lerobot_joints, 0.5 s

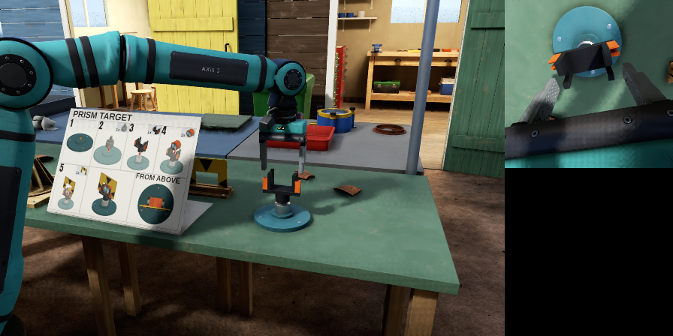R joints 54 11 88 0 81 -48, 481 -573 144, 0 0 -100, 10 99 0, 86. Base. Camera -471 -686 484, 92 19 -34, 19 -98 -1
{"j1.pos": 53.7, "j2.pos": 11.1, "j3.pos": 88.1, "j4.pos": -0.3, "j5.pos": 80.6, "j6.pos": -47.8, "grip.pos": 78, "forward.pos": 0.0, "left.pos": 0.0, "turn_left.pos": 0.0}

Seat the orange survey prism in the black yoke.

{"j1.pos": 43.2, "j2.pos": 9.2, "j3.pos": 88.0, "j4.pos": -0.4, "j5.pos": 82.8, "j6.pos": -27.5, "grip.pos": 58, "forward.pos": 0.0, "left.pos": 0.2, "turn_left.pos": 0.0}
